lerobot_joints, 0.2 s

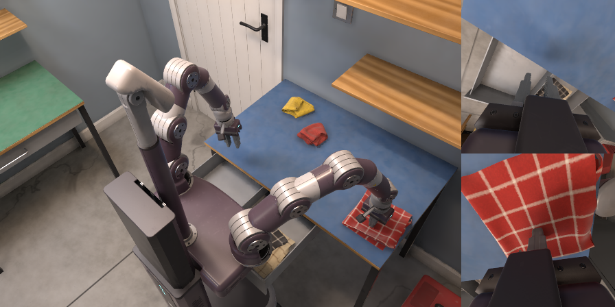R joints 25 54 8 84 2 32 -26, 496 -382 775, 5 0 -100, 0 -100 0, 0. L joints 9 16 10 129 19 23 -1, 366 206 894, 8 -12 -99, 42 -90 14, 30. Torso joints 640. Base. Camera -301 -607 2066, 40 51 -76, 71 -70 -9
{"right_j1.pos": 24.5, "right_j2.pos": 53.7, "right_j3.pos": 7.9, "right_j4.pos": 83.9, "right_j5.pos": 2.4, "right_j6.pos": 32.1, "right_j7.pos": -26.5, "right_grip.pos": 0, "left_j1.pos": 8.7, "left_j2.pos": 15.6, "left_j3.pos": 9.9, "left_j4.pos": 129.0, "left_j5.pos": 19.5, "left_j6.pos": 23.2, "left_j7.pos": -1.5, "left_grip.pos": 32, "t1.pos": 640.4, "forward.pos": 0.0, "left.pos": 0.0, "turn_left.pos": 0.0}

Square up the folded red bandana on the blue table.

{"right_j1.pos": 24.3, "right_j2.pos": 53.4, "right_j3.pos": 8.2, "right_j4.pos": 84.5, "right_j5.pos": 2.5, "right_j6.pos": 31.5, "right_j7.pos": -26.3, "right_grip.pos": 0, "left_j1.pos": 8.7, "left_j2.pos": 15.6, "left_j3.pos": 9.9, "left_j4.pos": 129.0, "left_j5.pos": 19.5, "left_j6.pos": 23.3, "left_j7.pos": -1.5, "left_grip.pos": 32, "t1.pos": 640.3, "forward.pos": 0.0, "left.pos": 0.0, "turn_left.pos": 0.0}
